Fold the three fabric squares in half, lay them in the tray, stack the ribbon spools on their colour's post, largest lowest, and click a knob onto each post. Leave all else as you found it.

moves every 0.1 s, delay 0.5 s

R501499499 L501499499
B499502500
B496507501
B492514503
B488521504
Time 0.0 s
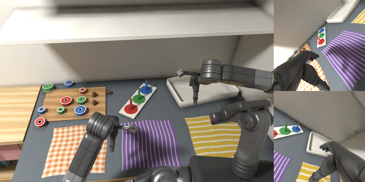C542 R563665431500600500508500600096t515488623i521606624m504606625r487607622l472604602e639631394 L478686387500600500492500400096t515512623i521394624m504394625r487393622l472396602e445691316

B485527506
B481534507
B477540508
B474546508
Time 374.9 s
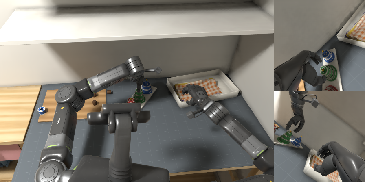C542 R561687447481579558476439575030t515524624i521569625m504569625r487570622l472572609e621679337 L504687468500600500492500400049t515485625i524422626m506421625r490460566l478461560e431663418

L478496496e478497498
L463493494e466500497
L454494492500501500500e459504495
L449494491
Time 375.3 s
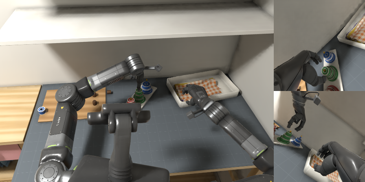C542 R561688447481579558476439575030t515524624i521569625m504569625r487570622l472572609e621680337 L504685468500600499492499400049t515485625i524422626m506421625r490460566l478461560e431662418

L448495490500502500500
L448496490
L448498490
L448500489
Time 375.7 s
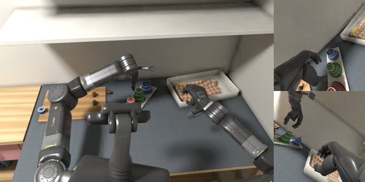C542 R561688447481579558476439575030t515524624i521569625m504569625r487570622l472572609e621679337 L493684467501600501492501400049t515485625i524422626m506421625r490460566l478461560e419662417

L448501489499501500500e456506479
L448501489
L448501489
L448501488500501500500
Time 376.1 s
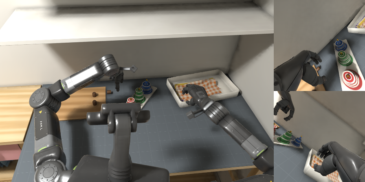C542 R561687447481579558476439575030t515524624i521569625m504569625r487570622l472572609e621679337 L473683463501600501490501400049t515485625i524422626m506421625r490460566l478461560e402665412

L448502488
L449503488500501501500
L449504488
L449504488500501500500
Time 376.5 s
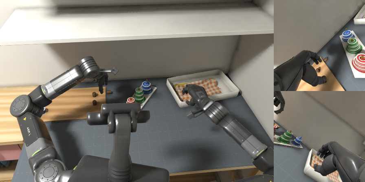C542 R561688447481579558476439575030t515524624i521569625m504569625r487570622l472572609e621680337 L454684459501600501490501401049t515485625i524422626m506421625r490460566l478461560e385667403

L449505488e470505461
L449505488500501500500e473502460
L450506488
L450506488500501500500
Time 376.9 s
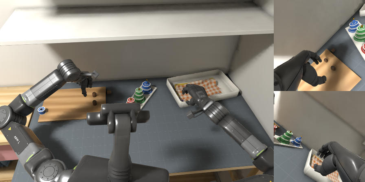C542 R561687447481579558476439575030t515524624i521569625m504569625r487570622l472572609e621679337 L435685455500600501488501401049t515485625i524422626m506421625r490460566l478461560e372671391

L450507488500501500500
L449508488500501500500
L450510489
L452515489500501500500
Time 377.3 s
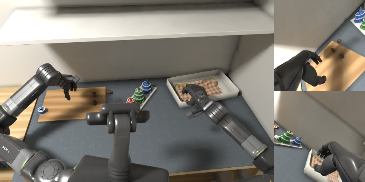C542 R561687447481579558476439575030t515524624i521569625m504569625r487570622l472572609e621679337 L415687451501600501487501401049t515485625i524422626m506421625r490460566l478461560e361672376

L456519490500502500500
L465518492
L476513495
L488506497
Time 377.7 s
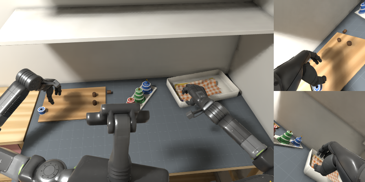C542 R561687447481579558476439575030t515524624i521569625m504569625r487570622l472572609e621679337 L396691447501600501486501401049t515485625i524422626m506421625r490460566l478461560e354674361

L496502498
hold
hold
hold
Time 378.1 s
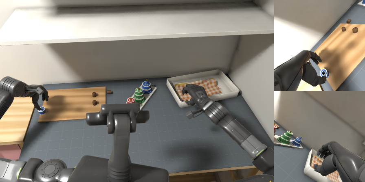C542 R561687447481579558476439575030t515524624i521569625m504569625r487570622l472572609e621679337 L382697444501600501484501401049t515485625i524422626m506421625r490460566l478461560e352673350

hold
L502498499
L503498499
hold
L501498499
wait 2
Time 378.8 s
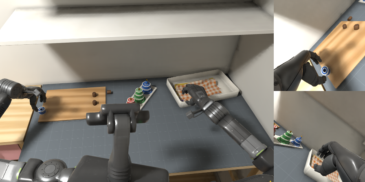C542 R561687447481579558476439575030t515524624i521569625m504569625r487570622l472572609e621679338 L381698444501600501484501401049t515485625i524422626m506421625r490460566l478461560e352673349

L500502499
L500506499
L500511499499500501500
L500514499
L500517499
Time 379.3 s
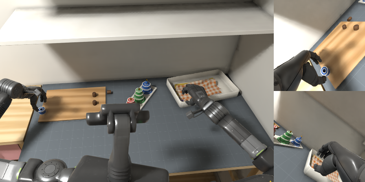C542 R561687447481579558476439575030t515524624i521569625m504569625r487570622l472572609e621679337 L382698444501600501484501401049t515485625i524422626m506421625r490460566l478461560e352673350

L499517498
L500512499
L500508499
hold
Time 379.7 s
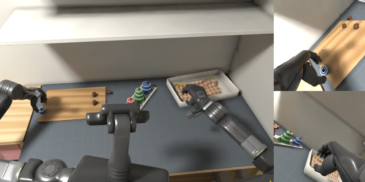C542 R561687447481579558476439575030t515524624i521569625m504569625r487570622l472572609e621679337 L381701444500600500484500401049t515485625i524422626m506421625r490460566l478461560e351673349

L500501499
hold
hold
Lt500495500i500506500m500505500
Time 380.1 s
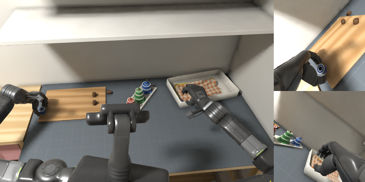C542 R561687447481579558476439575030t515524624i521569625m504569625r487570622l472572609e621679337 L381707444500600500484500401049t515485625i524422626m506421625r490460566l478461560e351673348

hold
Lt500495500i500507500m500505500
Lt500495500i500507500m500505500
Lt500495500i500507500m500505500
Lt500495500i500508500m500505500
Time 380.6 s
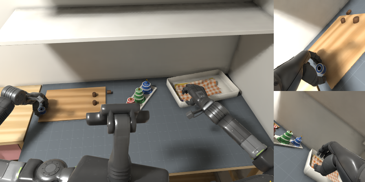C542 R561687447481579558476439575030t515524624i521569625m504569625r487570622l472572609e621679337 L381708444500600500484500401048t515485625i524422626m506422625r490460566l478461560e351673347

Lt500499499i499502499m500505500
Lm500505500
Lm500503500
Lt501490499i500507499m500502499r500500499l501500499
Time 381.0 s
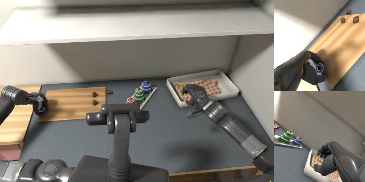C542 R561687447481579558476439575030t515524624i521569625m504569625r487570622l472572609e621679337 L381708444500600500484500401034t515479625i524431626m506429626r490460566l478461560e351673347

Lt501483497i499510498m500504497r500500497l501500497
Lt501479495i499512497m500507496
Lr500500497l501500497
Lr500500497
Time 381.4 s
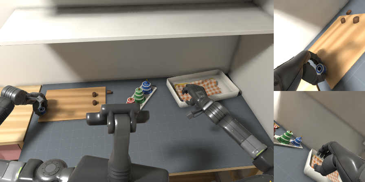C542 R561687447481579558476439575030t515524624i521569625m504569625r487570622l472572609e621679337 L381708444500600500484500401031t515480624i524433626m506434626r490460566l478461560e351673347

Li498512497r500500497l500500498
Lt503481496r500500497l500500498
hold
Lr500499497l500499498
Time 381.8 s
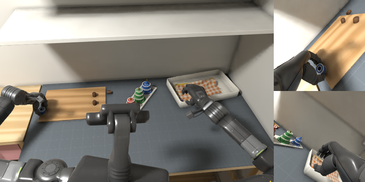C542 R561687447481579558476439575030t515524624i521569625m504569625r487570622l472572609e621679337 L381708444500600500484500401028t514477624i524434626m506434625r490460564l479461557e351673347

hold
L501497499
L501489499r500499498l500499498
L501479499
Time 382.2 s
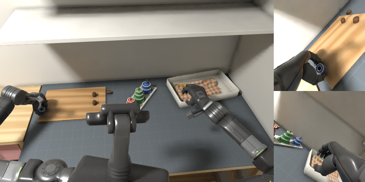C542 R561687447481579558476439575030t515524624i521569625m504569625r487570622l472572609e621679337 L381708444500600500484500401028t514477624i524434626m506434625r490460560l479460554e351673347

L505467501
L512460503m499507498r499498499
L525464508
L536473512
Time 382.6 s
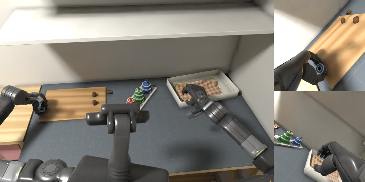C542 R561687447481579558476439575030t515524624i521569625m504569625r487570622l472572609e621679337 L381708444500600500484500401028t514477625i524434626m506434625r490459558l478459552e351673348

L545482515500500501500
L547486516e513500541
L548489516500499500500e516497541
L548490515500499500500e518495540
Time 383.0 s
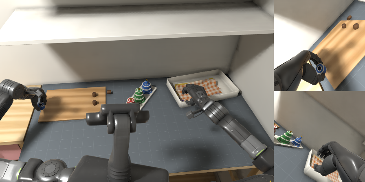C542 R561687447481579558476439575030t515524624i521569625m504569625r487570622l472572609e621679337 L384696445500600500484500401028t514477625i524434626m506434625r490457556l478459551e352673354

L548492515
L548493515500499500500
L549494516
L548493516501499500500
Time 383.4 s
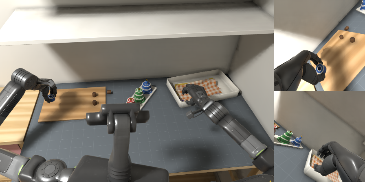C542 R561687447481579558476439575030t515524624i521569625m504569625r487570622l472572609e621679337 L400690451499600500484500401028t514477625i524434626m506434625r490457556l478459551e357673369

L548494515
L548494515
L549495515500499500500e534492533
L549495516e536490531
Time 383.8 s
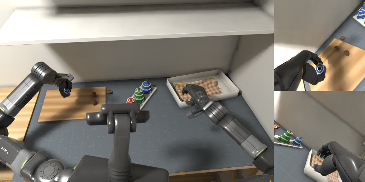C542 R561687447481579558476439575030t515524624i521569625m504569625r487570622l472572609e621679337 L418687457500600499486499401028t514477625i524434626m506434625r490457556l478459551e366672384

L548495515
L548495515501499500500
L548496514
L548497515
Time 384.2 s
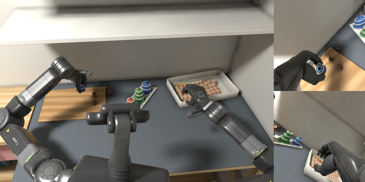C542 R561687447481579558476439575030t515524624i521569625m504569625r487570622l472572609e621679337 L436685463500600500486500401028t514477625i524434626m506434625r490457556l478459551e378670397

L548497515
L548497515500499500500
L548497514e546491515
L548497513501499500500e547490512
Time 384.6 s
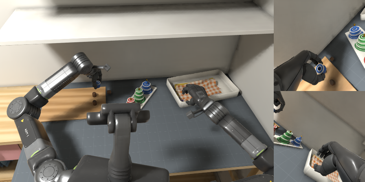C542 R561687447481579558476439575030t515524624i521569625m504569625r487570622l472572609e621679337 L455684469499600500488500401028t514477625i524434626m506434625r490457556l478459551e392667408

L547498513501499499500e548491510
L548498513501499499500
L548500513
L548501513501499500500
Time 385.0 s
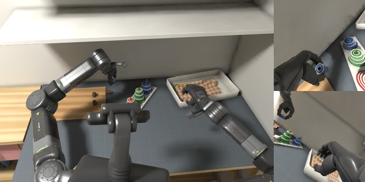C542 R561687447481579558476439575030t515524624i521569625m504569625r487570622l472572609e621679337 L473683475499600499489499401028t514477625i524434626m506434625r490457556l478459551e409664415

L547504512501498500500
L545507511
L536507508
L525505506
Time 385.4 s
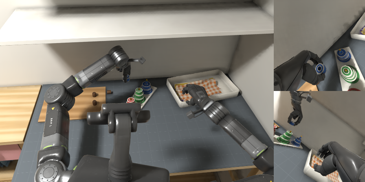C542 R561687447481579558476439575030t515524624i521569625m504569625r487570622l472572609e621679337 L492683480500600499490499401028t514477625i524434626m506434625r490457556l478459551e428661417

L512502503
hold
hold
hold
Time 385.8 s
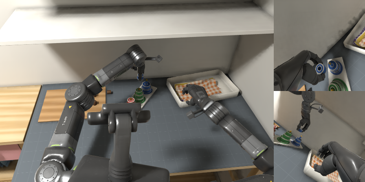C542 R561688447481579558476439575030t515524624i521569625m504569625r487570622l472572609e621679337 L510685485499600500491500400028t514477625i524434626m506434625r490457556l478459551e448660416

hold
hold
hold
L497499499
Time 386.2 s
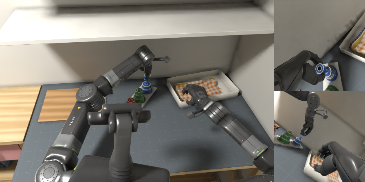C542 R561687447481579558476439575030t515524624i521569625m504569625r487570622l472572609e621679337 L515686486499600500491500400028t514477625i524434626m506434625r490457556l478459551e452660415

hold
L497499499500499500500
hold
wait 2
L498500499500500499500
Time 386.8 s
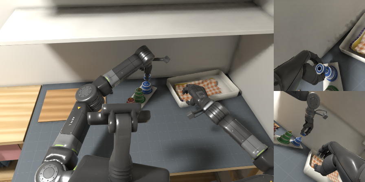C542 R561687447481579558476439575030t515524624i521569625m504569625r487570622l472572609e621679337 L515686487499600500491500400028t514477625i524434626m506434625r490457556l478459551e452660415

L498502501499500497500
L497504501499500496500
L497505501
L498505499
L499505499
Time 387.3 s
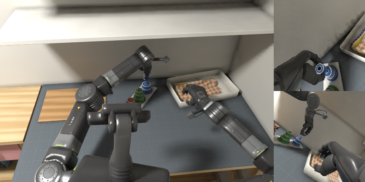C542 R561687447481579558476439575030t515524624i521569625m504569625r487570622l472572609e621679337 L514686487499600500492500400028t514477625i524434626m506434625r490457556l478459551e452660415

L500505499
L499506499
L499506499
L498506499
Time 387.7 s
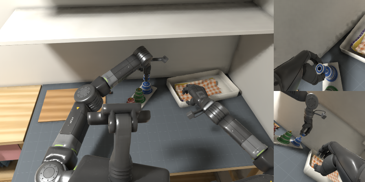C542 R561688447481579558476439575030t515524624i521569625m504569625r487570622l472572609e621679337 L514688487503600499492499400028t514477625i524434626m506434625r490457556l478459551e450662416

L499505499
L499505498e499501500
L499505498
L498505499
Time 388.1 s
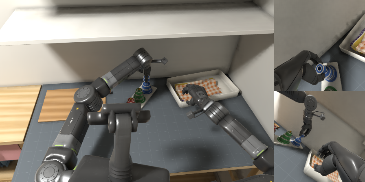C542 R561687447481579558476439575030t515524624i521569625m504569625r487570622l472572609e621679337 L514691487503600499492500400028t514477625i524434626m506434625r490457556l478459551e449664416

L498505499
L499506499
L499505499
L499504499
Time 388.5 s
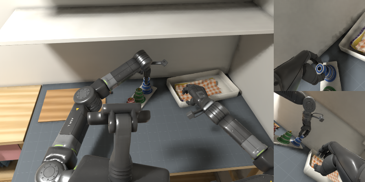C542 R561687447481579558476439575030t515524624i521569625m504569625r487570622l472572609e621679337 L514693487503600499492499400028t514477625i524434626m506434625r490457556l478459551e448664416

L499502499
hold
hold
Lt502487497i498509498m500504499
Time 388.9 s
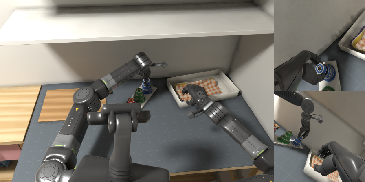C542 R561687447481579558476439575030t515524624i521569625m504569625r487570622l472572609e621679337 L514696487503600499492499400028t514477625i524434626m506434625r490457556l478459551e448666417

Lt500497500i500502500m500501500
Lt500501500i500499500m500499500
Lt500501500i500499500m500499500
Lt500501500i500498500m500498500
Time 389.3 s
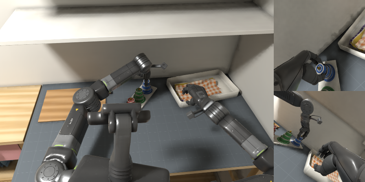C542 R561687447481579558476439575030t515524624i521569625m504569625r487570622l472572609e621679337 L514697487503600499492500400028t514477625i524434626m506434625r490457556l478459551e448666417

Lt500502500i500497500m500497500
Lt500504500i500496500m500496500
Lt500502500r500501501l500500501
Lt500499500i500497500r500501502
Lt501497500i500498499r500501504l501501504
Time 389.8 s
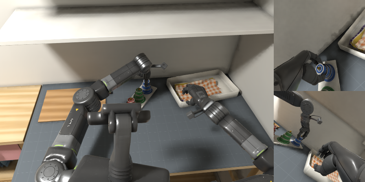C542 R561688447481579558476439575030t515524624i521569625m504569625r487570622l472572609e621679337 L514697487503600499492499400033t514480625i524432626m506432625r490457556l478459551e448666417

Li500499499l501503504
Lr500501506l501502505
L498498499i499501500l500500503
L498494499t500499500r500501505l500499503
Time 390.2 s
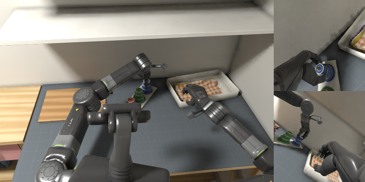C542 R561687447481579558476439575030t515524624i521569625m504569625r487570622l472572609e621679337 L514697487503600499492499400039t514482625i524428626m506428625r490458557l478459551e448666417

L499489499r500500502l500500502
L499483499r500500502
L499480499
L498478499l501500501
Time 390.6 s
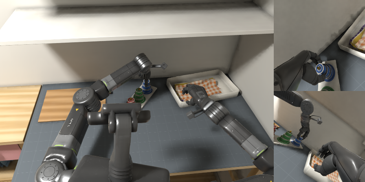C542 R561687447481579558476439575030t515524624i521569625m504569625r487570622l472572609e621679337 L514697487503600499492499400037t515480625i524427625m506428625r490459563l478461557e448666417

L499479499
L499483498
L499488498
L499494499
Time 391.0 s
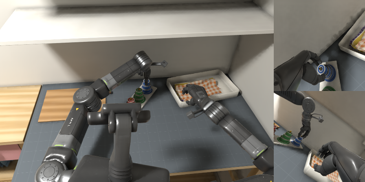C542 R561687447481579558476439575030t515524624i521569625m504569625r487570622l472572609e621679337 L514692487503600499492499400036t515479625i523428626m506428625r490459566l478461559e449664416

hold
hold
hold
L489497497
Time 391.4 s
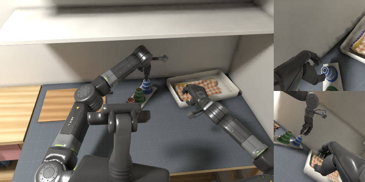C542 R561687447481579558476439575030t515524624i521569625m504569625r487570622l472572609e621679337 L514686487503600499492499400036t515479625i523428626m506428625r490459566l479461560e451660415

L479495494500500501500
L464493492
L456493490500500502500e455500504
L449494489
L449496489
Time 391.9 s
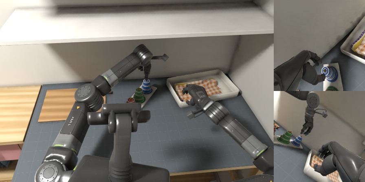C542 R561688447481579558476439575030t515524624i521569625m504569625r487570622l472572609e621679337 L514685487503600499492499400036t515479625i523428626m506428625r490459566l479461560e450660415

L449500489
L450503490500500500500
L448504490
L449506490e456508491
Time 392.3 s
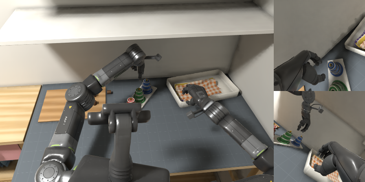C542 R561687447481579558476439575030t515524624i521569625m504569625r487570622l472572609e621679337 L501683485501600500492500400036t515479625i523428626m506428625r490459566l479461560e433660417

L449508491e456508488
L450510491
L451511491
L452514491
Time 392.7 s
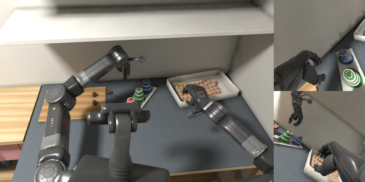C542 R561688447481579558476439575030t515524624i521569625m504569625r487570622l472572609e621679337 L482684481501600500492500400036t515479625i523428626m506428625r490459566l479461560e414664416

L454520491
L459525493
L469523494
L480518496
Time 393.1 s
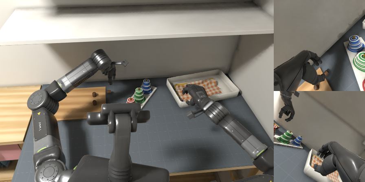C542 R561688447481579558476439575030t515524624i521569625m504569625r487570622l472572609e621679337 L463687478501600501492501400036t515479625i523428626m506428625r490459566l479461560e397668411

L490509497
L496503499
hold
hold
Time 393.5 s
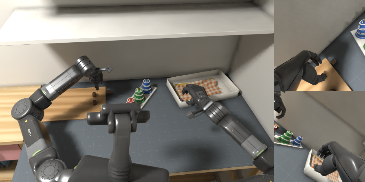C542 R561687447481579558476439575030t515524624i521569625m504569625r487570622l472572609e621679337 L447695475501600500492500400036t515479625i523428626m506428625r490459566l479461560e385674403

hold
hold
hold
L501498499
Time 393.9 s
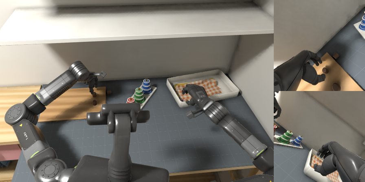C542 R561687447481579558476439575030t515524624i521569625m504569625r487570622l472572609e621679337 L443699475501600500492500400036t515479625i523428626m506428625r490459566l479461560e382675402

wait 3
L500502499
L500505499
L500510499500500501500e499501499
L500513499
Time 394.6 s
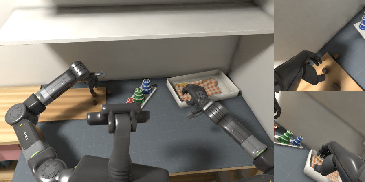C542 R561687447481579558476439575030t515524624i521569625m504569625r487570622l472572609e621679337 L443699475501600500492500400036t515479625i523428626m506428625r490459566l479461560e383675402

L500514500
L500515500
L499512500
L500508499
hold
